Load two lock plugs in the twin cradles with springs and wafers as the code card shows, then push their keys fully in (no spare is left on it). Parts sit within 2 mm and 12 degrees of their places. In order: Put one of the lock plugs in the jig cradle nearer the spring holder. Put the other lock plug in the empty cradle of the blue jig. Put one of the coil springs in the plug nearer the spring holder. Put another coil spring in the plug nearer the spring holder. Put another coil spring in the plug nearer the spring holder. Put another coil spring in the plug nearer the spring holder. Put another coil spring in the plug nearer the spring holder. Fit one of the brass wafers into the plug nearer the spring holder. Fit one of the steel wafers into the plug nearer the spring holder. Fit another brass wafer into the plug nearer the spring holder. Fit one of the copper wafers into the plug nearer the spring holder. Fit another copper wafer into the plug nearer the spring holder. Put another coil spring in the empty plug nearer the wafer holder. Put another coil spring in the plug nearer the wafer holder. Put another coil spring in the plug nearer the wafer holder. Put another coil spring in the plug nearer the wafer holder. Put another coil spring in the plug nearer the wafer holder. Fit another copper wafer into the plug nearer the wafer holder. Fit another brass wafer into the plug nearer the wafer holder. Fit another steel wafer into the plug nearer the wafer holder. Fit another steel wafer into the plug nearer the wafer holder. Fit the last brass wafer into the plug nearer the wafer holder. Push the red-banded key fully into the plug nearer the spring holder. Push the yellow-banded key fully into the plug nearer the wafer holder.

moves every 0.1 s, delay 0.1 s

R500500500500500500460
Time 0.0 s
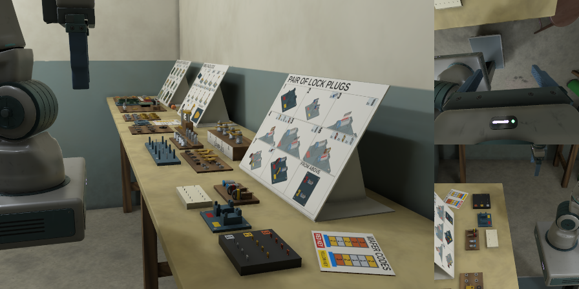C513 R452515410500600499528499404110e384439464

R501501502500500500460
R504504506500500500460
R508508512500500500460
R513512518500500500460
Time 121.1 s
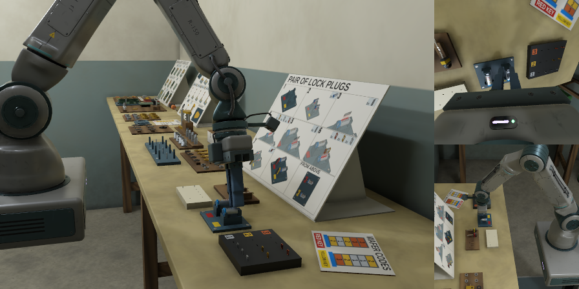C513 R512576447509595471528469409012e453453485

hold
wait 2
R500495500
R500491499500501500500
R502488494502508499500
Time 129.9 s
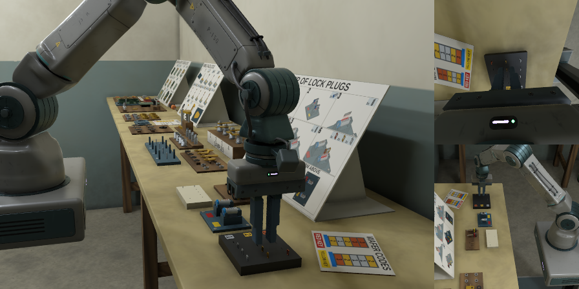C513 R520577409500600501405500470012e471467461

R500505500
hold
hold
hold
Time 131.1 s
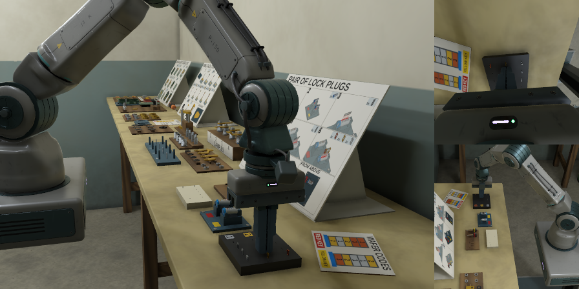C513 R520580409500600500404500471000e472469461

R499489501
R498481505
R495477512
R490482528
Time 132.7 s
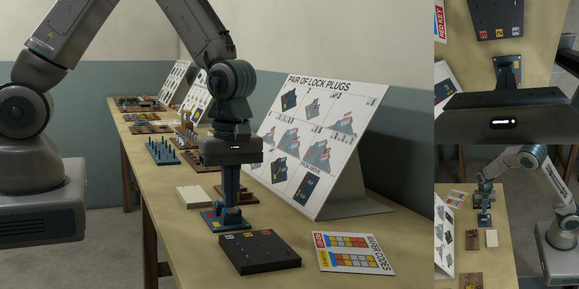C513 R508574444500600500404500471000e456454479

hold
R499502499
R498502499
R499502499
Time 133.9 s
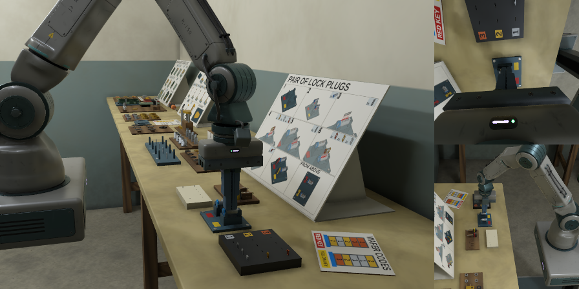C513 R508576443500600500404501471000e456455479

R500500500499500500512
hold
hold
hold
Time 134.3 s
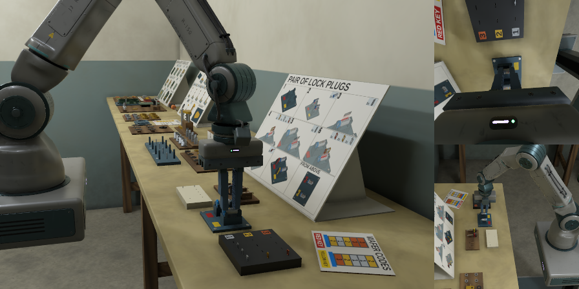C513 R508576443500600500404500471012e456455479

hold
hold
R500496500
R500492498
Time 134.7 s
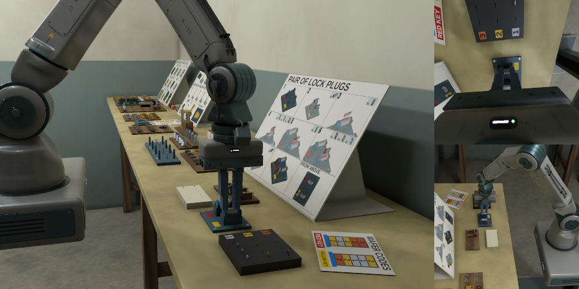C513 R508576443500600500404500471012e456455479

R501489489
R502490477
R504494463
R504498455
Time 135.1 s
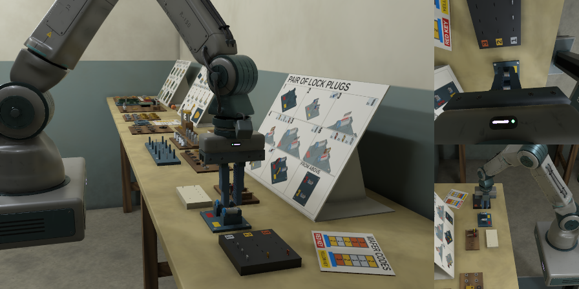C513 R508572437500600499404500471012e455454477

R505500451
R504501453
R504506460
R503512469
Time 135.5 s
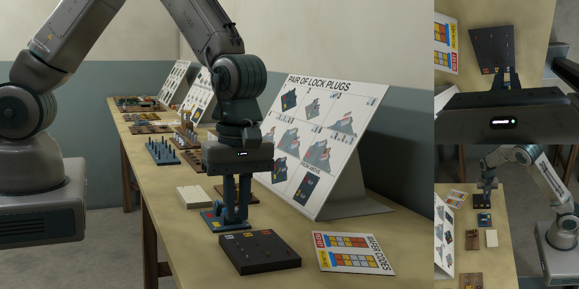C513 R510572417500600500404500471012e462458466

R502517482
R500518492e512511494
R500515499e509508498
R500510501e506506499
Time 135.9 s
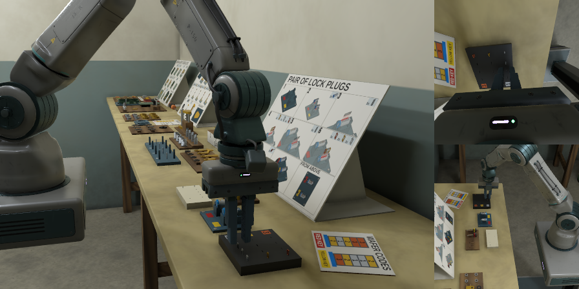C513 R511579412500600500404500471012e467463462

R500505500e502503499
Re501501500
hold
hold
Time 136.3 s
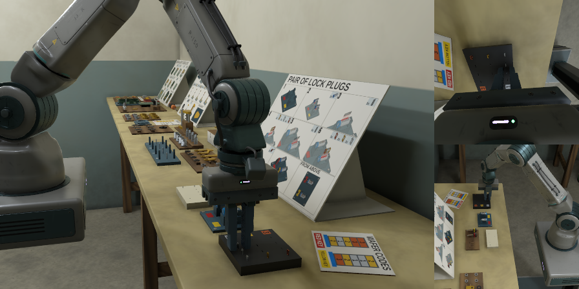C513 R511580412500600499404500471012e467463462

hold
R500500500501500500488
hold
hold
hold
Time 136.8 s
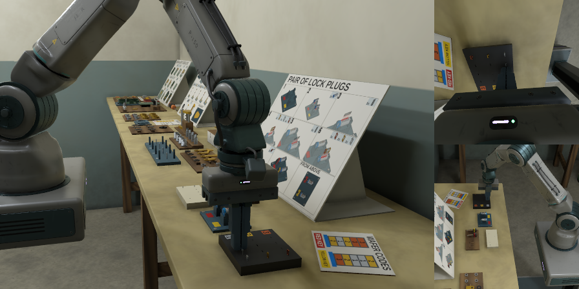C513 R511580412500600500404500471000e467463462

hold
hold
R500495500
R500490501
R500482504
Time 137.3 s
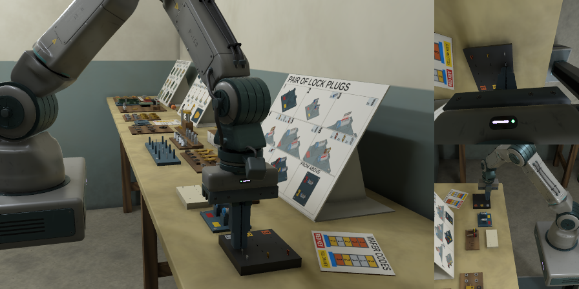C513 R511579412500600500404500471000e467463462

R499478510
R498481524
R497490539
R497497548
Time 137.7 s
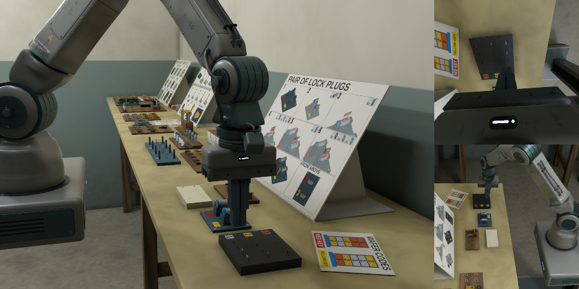C513 R510572418500600500404500471000e462459466

R498499547
R497500541
R498501536
R498502529
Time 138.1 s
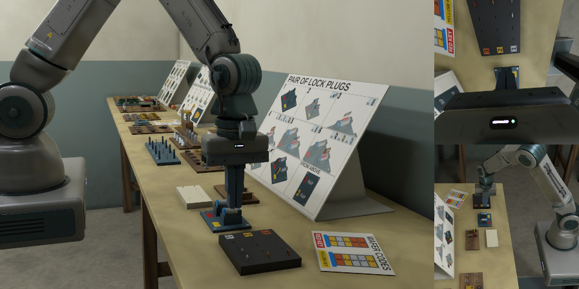C513 R509572436500600500404500471000e457455475

R499503522
R499505512
R500507505
R500506501
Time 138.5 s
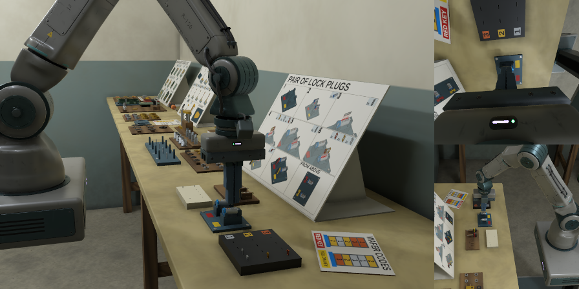C513 R509573444501600500404501471000e455454479

R500504499
hold
R499502499
R498502499
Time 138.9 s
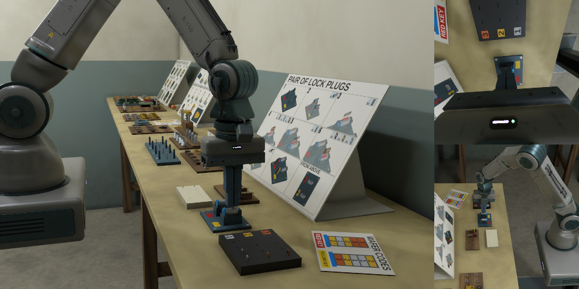C513 R509574444501600500404501471000e456454479

hold
R499502499
R501503499
hold
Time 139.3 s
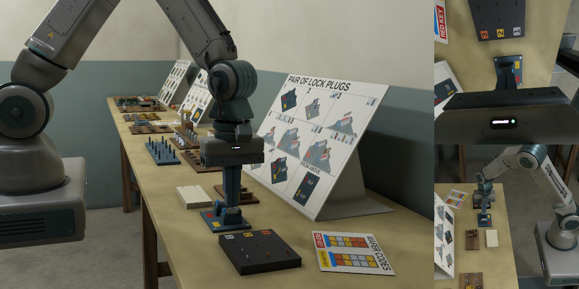C513 R509574444501600501404501471000e456454479

R501504499
hold
R500501500
hold
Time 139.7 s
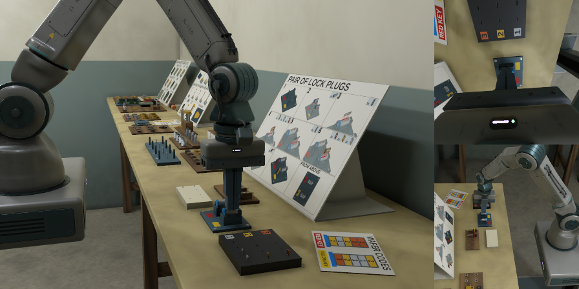C513 R509576443500600500404501471000e457455479

hold
hold
R500500500499500500512
hold
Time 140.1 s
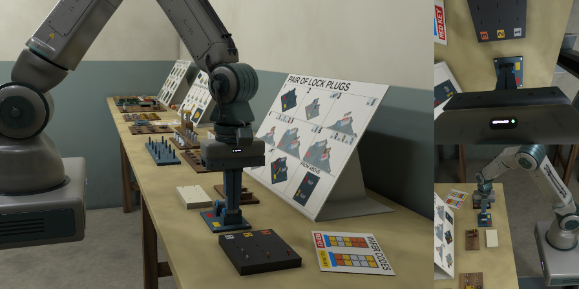C513 R509576443500600500404501471003e457455479

hold
hold
hold
hold
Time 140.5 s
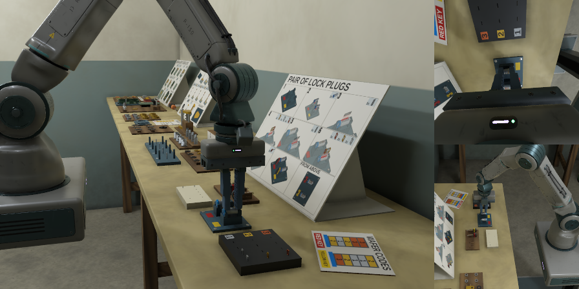C513 R509576443500600500404500471012e457455479

R500496500
R500492499
R500490491
R502490481
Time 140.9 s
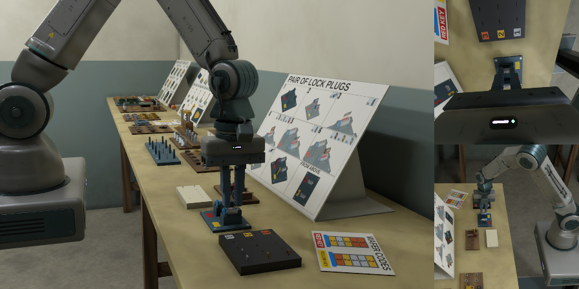C513 R509574443500600500404500471012e456454479

R503493469
R504497460
R504500453
R505500450
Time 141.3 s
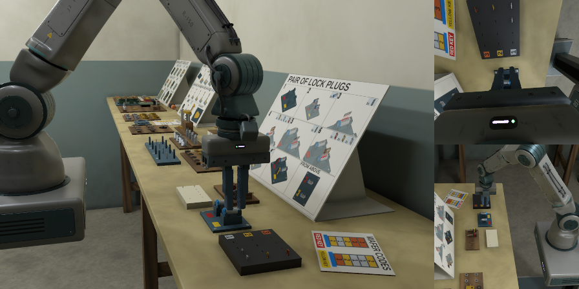C513 R510571430500600500404500471012e457455474

R505500452
R504502457
R504508466e514514482
R503514476e514514486
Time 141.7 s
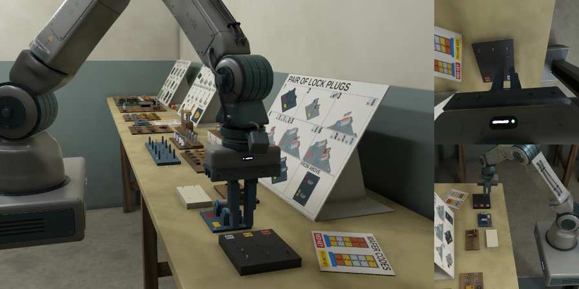C513 R512572411500600500404500471012e463459464

R502517487e512512491
R500517495e509509494
R499514499e506507497
R500509500
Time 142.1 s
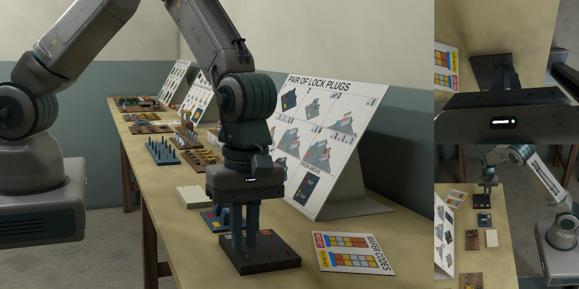C513 R512579407500600500404500471012e468465460

R500504500
hold
hold
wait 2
R500500500501500500488
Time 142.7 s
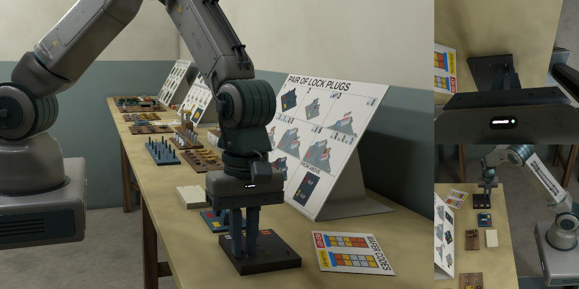C513 R512580407500600499404500471012e469465459

hold
R500500500
hold
hold
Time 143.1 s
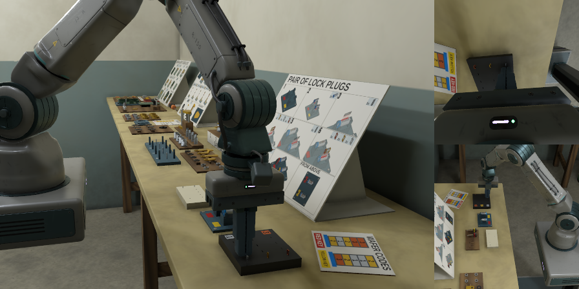C513 R512580407500600500404500471000e469465459

hold
R500495500
R500489501
R500481505
R499477513
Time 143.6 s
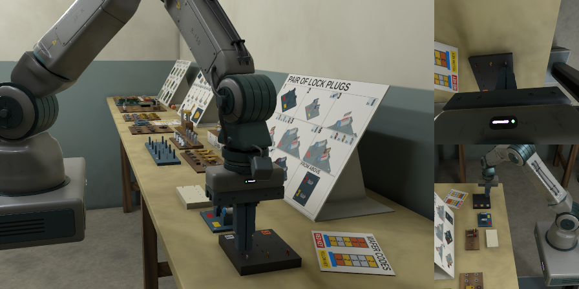C513 R512578407500600500404500471000e468465460

R498482531
R496491546
R496498554
R496499553
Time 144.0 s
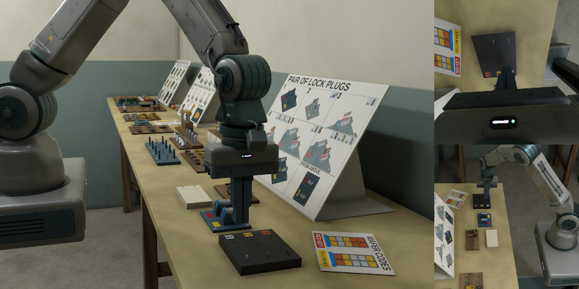C513 R511572423500600500404500471000e461457470

R497500548
R497500542
R498502533
R498503525
